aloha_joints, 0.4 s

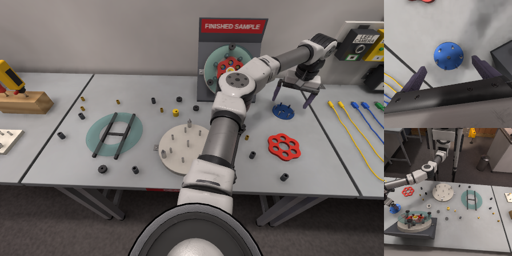R joints 8 94 90 50 86 93 142, 807 -373 67, -1 0 -100, 35 94 0, 110. Torso joints 622. Base. Head 3 50. Camera 247 4 549, 64 3 -77, 5 -100 0
[0.139, 1.648, 1.568, 0.881, 1.505, 1.624, 2.477, 1.00, 0.622, 0.000, 0.000, 0.000, 0.046, 0.879]

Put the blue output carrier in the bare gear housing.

[0.138, 1.641, 1.572, 0.884, 1.512, 1.612, 2.475, 1.00, 0.622, 0.000, 0.000, 0.000, 0.046, 0.879]
